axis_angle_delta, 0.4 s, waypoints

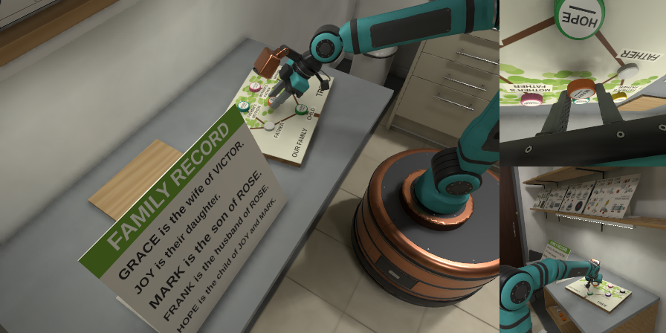R 698 -100 63, 61 4 -79, -6 100 1, 37. Base. Camera 782 695 763, 0 -61 -79, -100 3 -2

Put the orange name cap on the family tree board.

position: 0.6 2.3 2.0; rotation: -0.01 -0.01 -1.00 24.8; gripper: 2.7
